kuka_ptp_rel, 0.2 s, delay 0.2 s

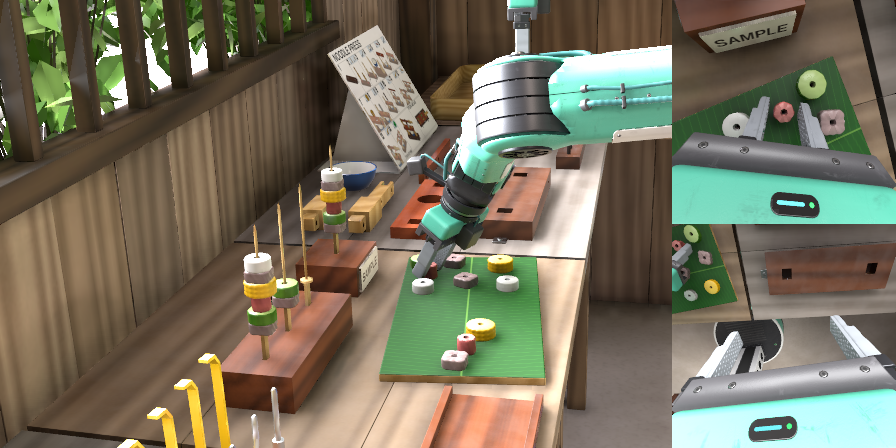R joints 103 73 -86 117 -79 103 -134, 472 -381 310, 0 0 -100, 0 -100 0, 110. L joints 87 3 -115 86 57 -50 -111, 616 -133 31, 42 -26 -87, -53 -85 0, 36. Torso joints 599. Camera 476 1330 608, 18 -93 -32, -98 -17 -6

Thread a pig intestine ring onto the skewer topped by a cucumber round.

L: PTP_REL {A1 -0.01, A2 -0.11, A3 0.00, A4 -0.16, A5 0.16, A6 -0.04, A7 -0.10}
L: GRIP(28.9)
